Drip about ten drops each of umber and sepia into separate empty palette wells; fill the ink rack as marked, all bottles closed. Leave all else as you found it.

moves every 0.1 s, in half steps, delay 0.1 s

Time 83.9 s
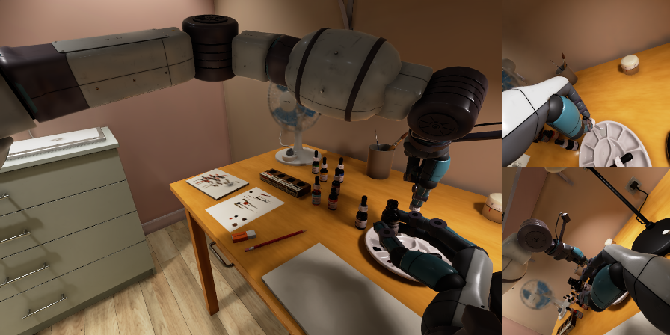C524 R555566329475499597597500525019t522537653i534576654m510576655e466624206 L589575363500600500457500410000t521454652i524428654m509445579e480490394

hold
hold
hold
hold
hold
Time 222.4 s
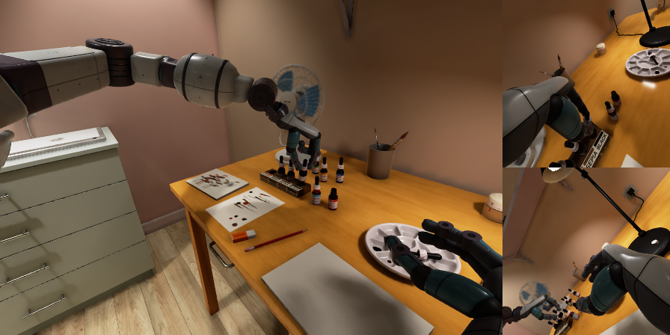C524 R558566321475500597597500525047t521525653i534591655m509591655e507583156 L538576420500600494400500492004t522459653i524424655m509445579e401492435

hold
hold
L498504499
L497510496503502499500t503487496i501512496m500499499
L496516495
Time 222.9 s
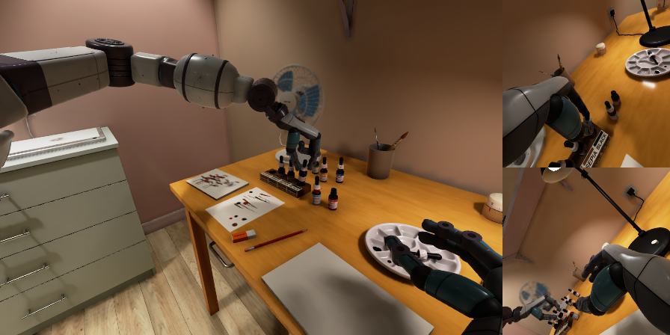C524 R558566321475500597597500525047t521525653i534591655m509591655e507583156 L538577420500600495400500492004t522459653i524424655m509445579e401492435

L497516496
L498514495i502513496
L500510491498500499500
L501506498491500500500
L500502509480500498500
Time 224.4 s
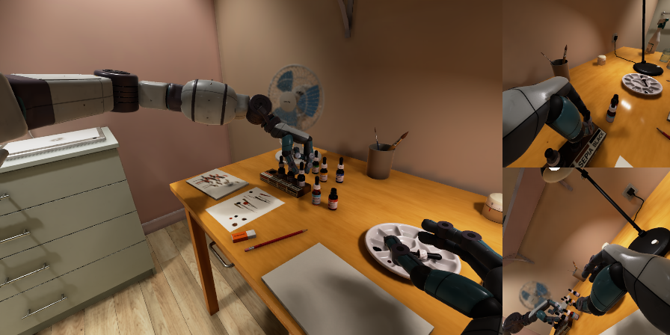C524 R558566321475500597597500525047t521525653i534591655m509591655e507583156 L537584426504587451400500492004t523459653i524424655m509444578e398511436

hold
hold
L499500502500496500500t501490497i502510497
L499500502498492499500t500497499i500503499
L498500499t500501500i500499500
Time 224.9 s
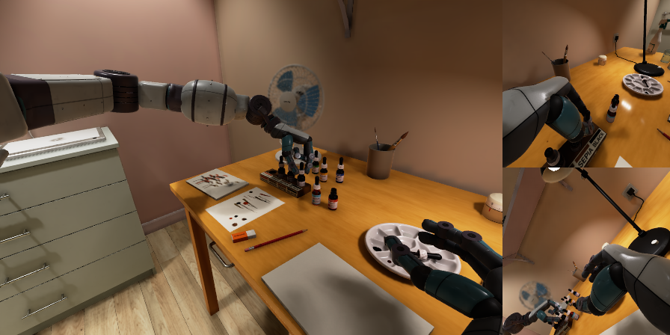C524 R558566321475500597597500525047t521525653i534591655m509591655e507583156 L537584426505587451400500490005t523459653i524424655m509444578e398511436

L498500499500498500500
Lt500501500i500499500
hold
L501494498t500503500i499497500
L501486498t500507500i499494500m500502503
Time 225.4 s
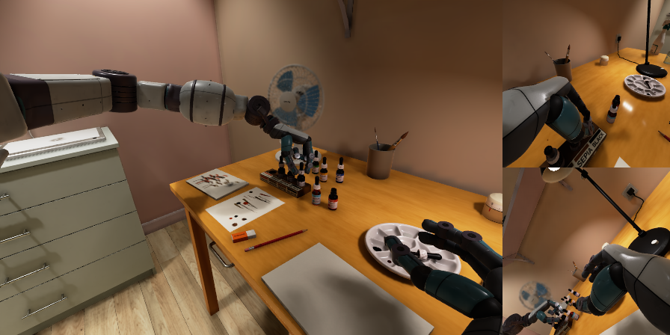C524 R558566321475500597597500525047t521525653i534591655m509591655e507583156 L536583426506587451401500489008t522461653i524422655m509444578e397511436

L502474496500498500500m500500505
L507466492500494500500t500501500i500499500m500501510
L517462477499486502500t499500500i500501500m500501509e500464500
L530468462497476501500i500501500m500502506e507454499
L539480448497470501500m500501504e515446497
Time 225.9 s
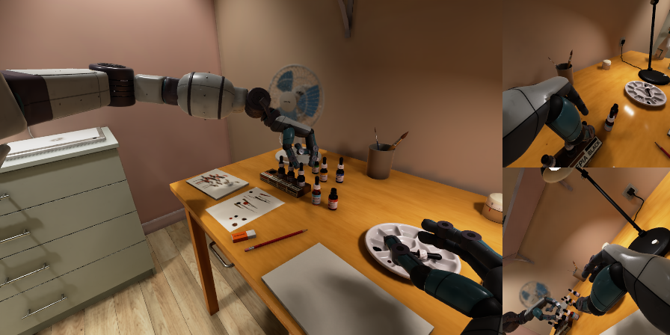C524 R558566321475500597597500525047t521525653i534591655m509591655e507583157 L539576423509587451402500481014t522466653i523418655m509446589e396507436

L541492445496468500500m500500503
L534494455496474498500
R500502500 L521500470498482499500m499499502
L510500485500490500500
L503500495500496500500
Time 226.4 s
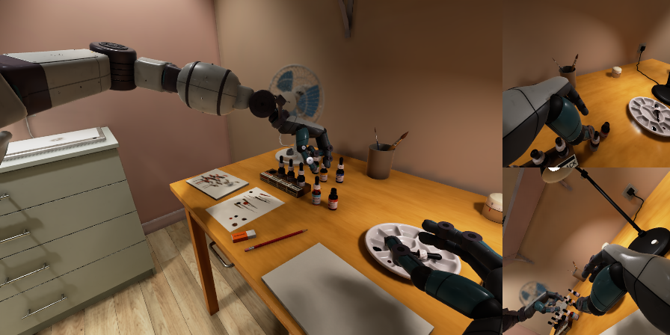C524 R558567321475500597597500525047t521525653i534591655m509591655e506583157 L548573412521585452409500460014t521466653i523418655m509446592e402494435

L500500500
hold
hold
L505502491
L510502478e516486495
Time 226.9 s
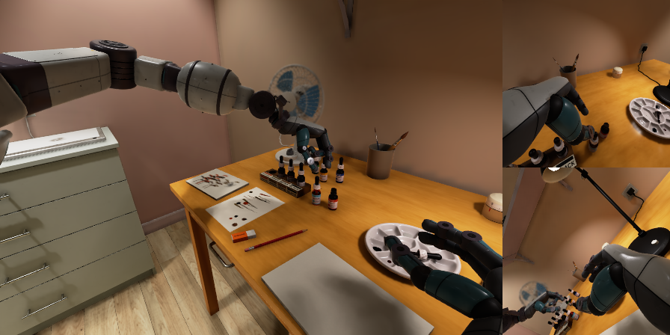C524 R558566321475500597597500525047t521525653i534591655m509591655e507583157 L548573412521585453409500459014t521466653i523418655m508446593e402493435

L516504461e529476493
L521506452e536480492
L521510452e536486492
L519512460e532484492
L510524473e525502495
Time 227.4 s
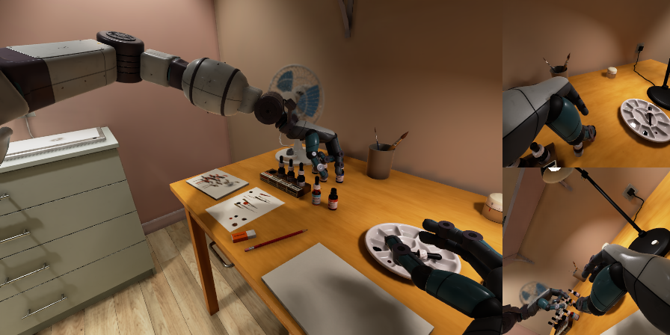C524 R558566321475500597597500525047t521525653i534591655m509591655e507583156 L553575401521585452409500459014t521466653i523418655m508446593e410489433

L504526488e508522502
Re502500501 L501532498e499538506
L501530503e503532504
L499530502e504522502
L500526500t500499500i500502500
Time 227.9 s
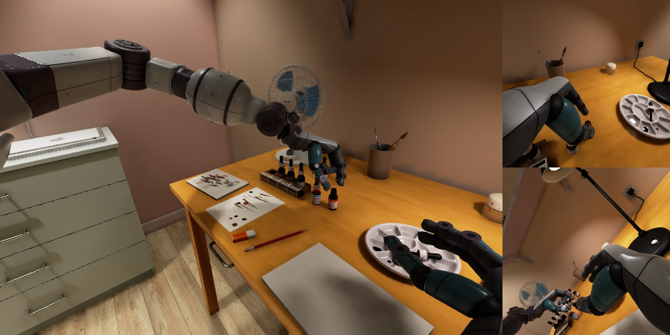C524 R558567321475500597597500525047t521525653i534591655m509591655e507583156 L554583399521585452409500459014t521466653i523418655m508446593e413494434

L500520500t500496500i501505500
L500514500
Lt500496500i501505500
L500502500t500497500i500505500
Lt500497500i500505500
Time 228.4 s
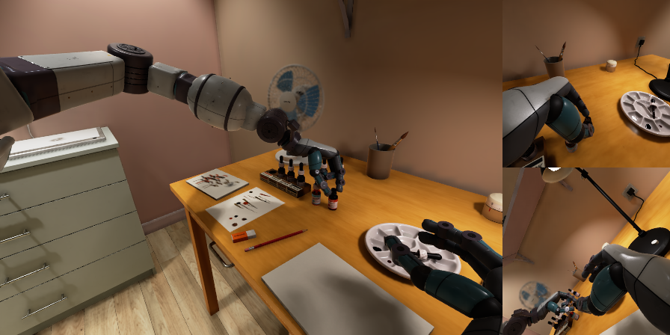C524 R558566321475500597597500525047t521525653i534591655m509591655e507583156 L554587398521585452409500459007t522462653i524423655m508446593e413497434

Lt500497500i500505500
Lt500497500i501505500
Lt500501500i500502500
Lt500497499i501505498m500500499
Lt500492498i501508497m501500496
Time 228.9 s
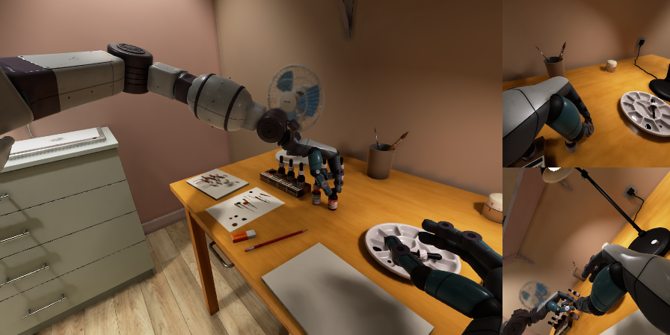C524 R558566321475500597597500525047t521525653i534591655m509591655e507583156 L554587398521585452409500459003t522461653i524428655m508446593e413497434

Lt501488496i502510496
Lt501488497m500500496
Li501510497m500500496
L500492500i501510497m500500496
L499480497m500500496
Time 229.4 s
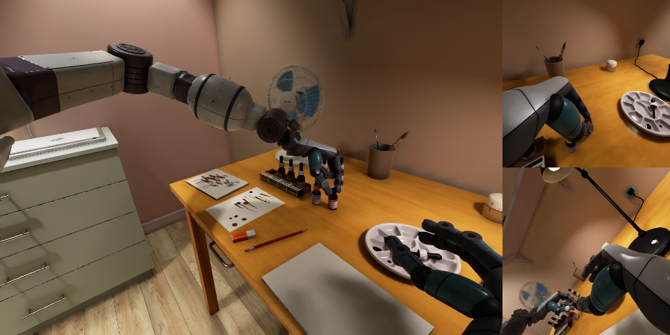C524 R558566321475500597597500525047t521525653i534591655m509591655e507583156 L554587398521585452409500459001t521459653i524429655m509446587e413497434

L499464488m500500496
L499454477e499472497
L502448454m500500496
L502448428
L502456403
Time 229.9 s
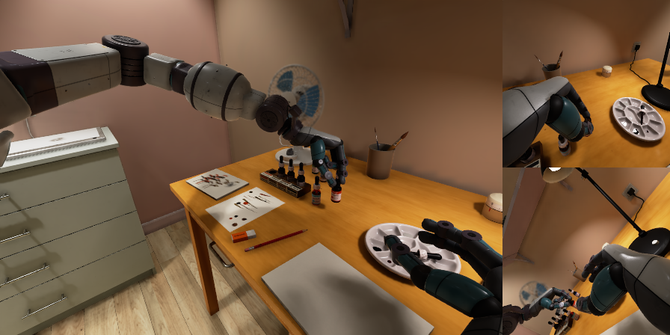C524 R558566321475500597597500525047t521525653i534591655m509591655e507583156 L554576391521585452409500459001t521458653i524429655m509446581e412491433

L504456388m500499498
L503462381e538488489
L504462379499500502500e546488486
L505460378e552486483
L503464381e556488480
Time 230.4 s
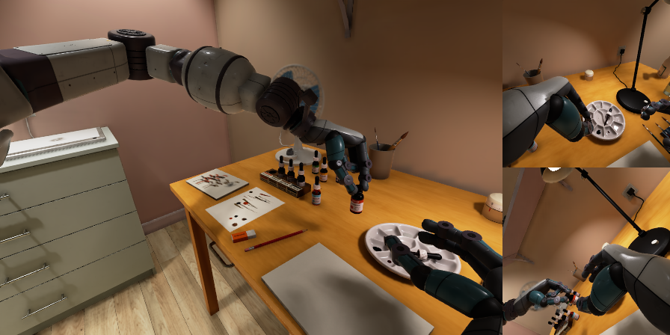C524 R558566321475500597597500525047t521525653i534591655m509591655e507583157 L555565360521585452409499458001t521458653i524429655m509445579e420488431

L503468390e553490481
L503468402e553486478
L501476426e542488482
L502484451
L500492475
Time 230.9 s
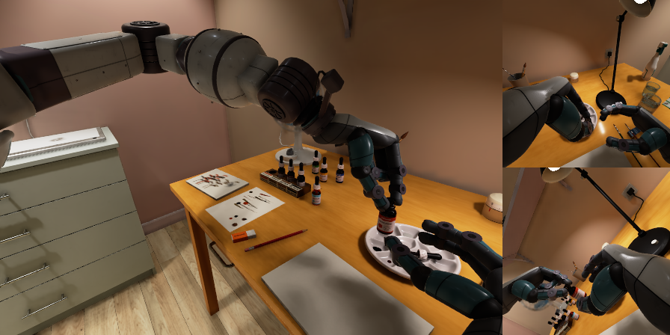C524 R558566321475500597597500525047t521525653i534591655m509591655e507583156 L556557335521585453409500458001t521458653i524429655m509445579e434485426

hold
hold
hold
R498500508
R496502516
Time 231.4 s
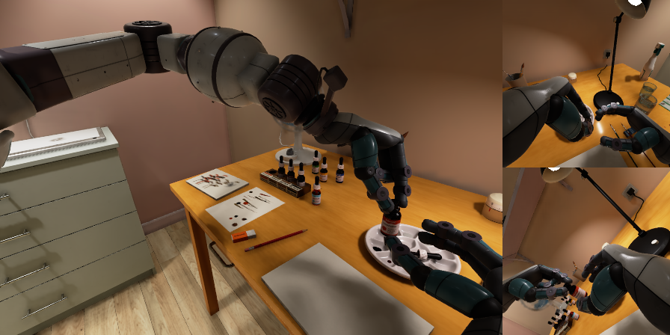C524 R558566321475500597597500525047t521525653i534591655m509591655e507583156 L556556333521585452409499459001t521458653i524429655m509445579e436485425

R493502530
R492502541t500503500i500498500m500498500
R492502536t500506500i500495500m500495500 Lt503489497
R493500526m500495500
R495500513t500505500i500495500m500495500
